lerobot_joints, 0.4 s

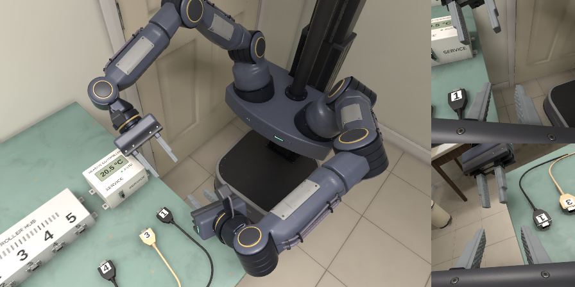R joints -5 48 -7 59 46 77 98, 617 -49 946, 2 86 -51, 94 -19 -28, 48. L joints 10 63 30 38 12 93 74, 613 63 916, -24 -82 -51, -93 36 -13, 32. Torso joints 378. Camera 845 279 1556, -48 -36 -80, -64 77 3
{"right_j1.pos": -4.5, "right_j2.pos": 47.9, "right_j3.pos": -7.4, "right_j4.pos": 58.9, "right_j5.pos": 46.2, "right_j6.pos": 77.2, "right_j7.pos": 97.7, "right_grip.pos": 44, "left_j1.pos": 9.8, "left_j2.pos": 63.4, "left_j3.pos": 30.0, "left_j4.pos": 37.9, "left_j5.pos": 12.0, "left_j6.pos": 93.3, "left_j7.pos": 74.4, "left_grip.pos": 29, "t1.pos": 378.1}

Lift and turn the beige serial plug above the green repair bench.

{"right_j1.pos": -5.5, "right_j2.pos": 49.2, "right_j3.pos": -8.0, "right_j4.pos": 56.7, "right_j5.pos": 45.0, "right_j6.pos": 76.4, "right_j7.pos": 98.0, "right_grip.pos": 44, "left_j1.pos": 11.1, "left_j2.pos": 61.0, "left_j3.pos": 30.2, "left_j4.pos": 42.1, "left_j5.pos": 11.6, "left_j6.pos": 89.0, "left_j7.pos": 71.3, "left_grip.pos": 29, "t1.pos": 378.2}
